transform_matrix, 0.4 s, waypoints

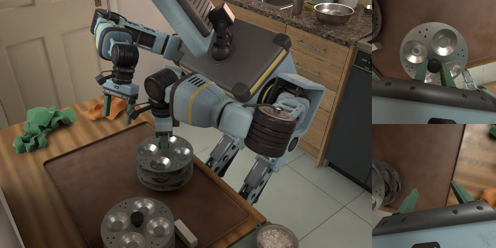R 474 -142 125, 32 11 -94, 35 -94 1, 82. L 446 84 130, 0 -1 -100, -57 -82 0, 30. Base. Camera 911 746 796, -52 -62 -59, -77 64 0
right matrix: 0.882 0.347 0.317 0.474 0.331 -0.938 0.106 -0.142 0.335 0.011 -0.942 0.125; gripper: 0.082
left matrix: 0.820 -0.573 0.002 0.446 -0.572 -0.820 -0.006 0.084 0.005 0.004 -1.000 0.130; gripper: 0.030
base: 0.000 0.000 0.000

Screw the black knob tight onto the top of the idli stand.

right matrix: 0.882 0.347 0.317 0.475 0.331 -0.938 0.106 -0.142 0.335 0.011 -0.942 0.126; gripper: 0.081
left matrix: 0.089 -0.996 0.000 0.446 -0.996 -0.089 -0.011 0.082 0.011 0.001 -1.000 0.124; gripper: 0.001
